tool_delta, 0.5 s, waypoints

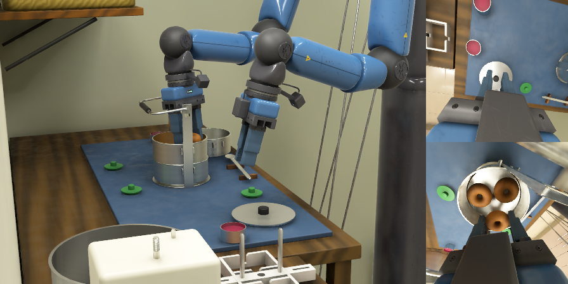R -64 400 1555, 11 99 -10, 67 0 74, 50. L 59 377 1294, -25 97 -8, -30 0 95, 22. Base. Camera 523, 0 26 97, 100 1 0

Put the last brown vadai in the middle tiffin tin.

R506500534500500500506 L500500500 B500500500
